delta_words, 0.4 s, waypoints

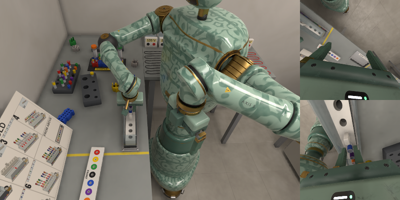R -56 713 628, -2 97 24, -100 0 -6, 22. L 115 478 331, 0 100 0, 50 0 -87, 110. Base. Camera 805, 4 72 70, 100 -5 0

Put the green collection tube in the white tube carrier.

R left 12 up 56 away 10 ccw 1 L right 0 B500500500
